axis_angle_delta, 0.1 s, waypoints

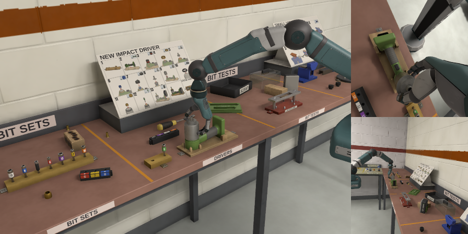R 636 288 117, 59 13 -80, -78 -17 -60, 64, tips 15 8 124, 21 88 125, 4 87 126. Base. Camera -165 1241 690, 63 -67 -40, -74 -67 -4

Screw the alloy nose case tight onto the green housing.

position: -0.1 0.2 0.0; rotation: 0.00 0.00 -1.00 18.2; gripper: 6.0; thumb: 0.0 0.1 0.0; index: 0.0 -0.4 0.0; middle: 0.0 0.0 0.0
base: 0.0 0.0 0.0
